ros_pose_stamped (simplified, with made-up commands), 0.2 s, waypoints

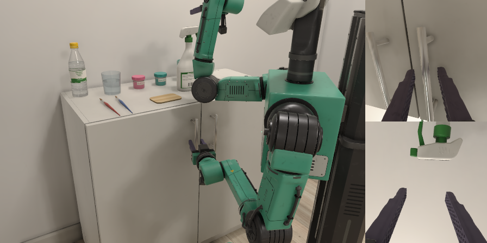R 393 -437 681, 59 -79 -17, 80 60 0, 60. L 363 -252 207, 40 -91 -1, 91 40 0, 35. Camera 155 809 742, 22 -90 -38, -97 -24 0
right_pose: {position: {x: 0.3929, y: -0.4366, z: 0.6809}, orientation: {x: 0.345, y: 0.684, z: -0.288, w: 0.574}}
right_gripper: {position: 0.0605}
left_pose: {position: {x: 0.3633, y: -0.2521, z: 0.2070}, orientation: {x: 0.387, y: 0.594, z: -0.385, w: 0.591}}
left_gripper: {position: 0.0348}

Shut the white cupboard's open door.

right_pose: {position: {x: 0.3919, y: -0.4354, z: 0.6816}, orientation: {x: 0.344, y: 0.683, z: -0.289, w: 0.575}}
left_pose: {position: {x: 0.3442, y: -0.2070, z: 0.2082}, orientation: {x: 0.385, y: 0.593, z: -0.385, w: 0.593}}
